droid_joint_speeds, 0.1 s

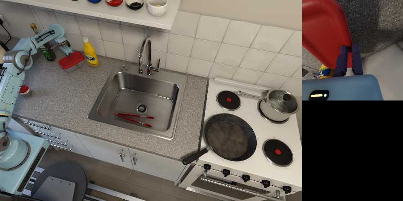R joints -7 66 -15 41 -12 89 3, 764 32 990, -1 0 -100, 53 85 0, 11. Torso joints 589. Base. Camera -79 -763 1918, 54 12 -83, 23 -97 1

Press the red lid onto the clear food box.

[0.00, 0.00, 0.00, 0.00, 0.00, 0.00, 0.00, 0.71, 0.000, 0.000, 0.000, 0.00]
